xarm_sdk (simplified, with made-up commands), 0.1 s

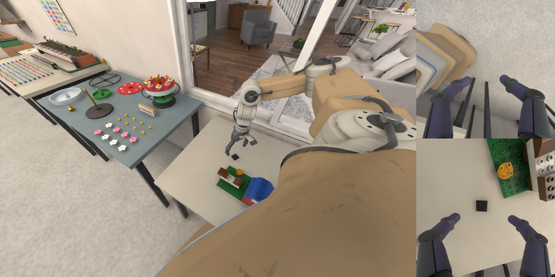R 299 -442 84, 0 1 -100, 17 99 1, 89, tips 0 -55 146, 0 50 147. L 277 342 133, 0 0 -100, 73 68 0, 51, tips 0 34 146, 0 -33 146. Base. Head -42 48. Camera 80 -54 638, 49 -45 -75, -67 -74 0
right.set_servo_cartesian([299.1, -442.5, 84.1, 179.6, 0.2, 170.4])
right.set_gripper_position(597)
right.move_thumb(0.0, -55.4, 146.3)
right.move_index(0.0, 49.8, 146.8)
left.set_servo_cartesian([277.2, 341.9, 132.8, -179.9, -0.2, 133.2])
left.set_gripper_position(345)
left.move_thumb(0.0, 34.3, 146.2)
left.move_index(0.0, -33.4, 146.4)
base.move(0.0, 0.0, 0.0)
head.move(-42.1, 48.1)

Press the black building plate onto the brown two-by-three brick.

right.set_servo_cartesian([303.5, -454.1, 71.5, 179.6, 0.1, 167.9])
right.set_gripper_position(489)
right.move_thumb(0.0, -48.3, 146.3)
right.move_index(0.0, 38.8, 139.8)
left.set_servo_cartesian([276.9, 342.1, 132.7, -179.9, -0.2, 133.2])
left.set_gripper_position(348)
left.move_thumb(0.0, 33.7, 145.4)
left.move_index(0.0, -33.0, 146.2)
